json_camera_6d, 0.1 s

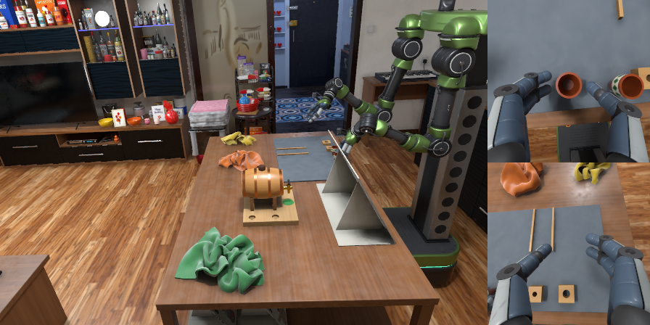R 373 -248 1782, -63 71 31, -3 -43 90, 52, tips 0 -35 146, 12 34 147, -12 34 147. L 480 -38 1594, -43 76 48, 17 -45 88, 51, tips 0 35 145, 12 -34 146, -12 -33 146. Base. Camera 1552, -6 -89 -44
{"right": {"position": [0.373, -0.248, 1.782], "rotation": [-0.773, -0.562, -0.295, -0.035, -0.427, 0.904], "gripper": 0.052, "thumb": [0.000, -0.035, 0.146], "index": [0.012, 0.034, 0.147], "middle": [-0.012, 0.034, 0.147]}, "left": {"position": [0.480, -0.038, 1.594], "rotation": [-0.884, -0.462, -0.066, 0.170, -0.450, 0.877], "gripper": 0.051, "thumb": [0.000, 0.035, 0.145], "index": [0.012, -0.034, 0.146], "middle": [-0.012, -0.033, 0.146]}, "base": [0.000, 0.000, 0.000]}

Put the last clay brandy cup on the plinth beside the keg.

{"right": {"position": [0.373, -0.248, 1.782], "rotation": [-0.773, -0.562, -0.295, -0.035, -0.427, 0.904], "gripper": 0.052, "thumb": [0.000, -0.035, 0.146], "index": [0.012, 0.034, 0.147], "middle": [-0.012, 0.034, 0.147]}, "left": {"position": [0.480, -0.038, 1.594], "rotation": [-0.884, -0.462, -0.066, 0.170, -0.450, 0.877], "gripper": 0.033, "thumb": [0.000, 0.024, 0.145], "index": [0.012, -0.022, 0.146], "middle": [-0.012, -0.022, 0.146]}, "base": [0.000, 0.000, 0.000]}
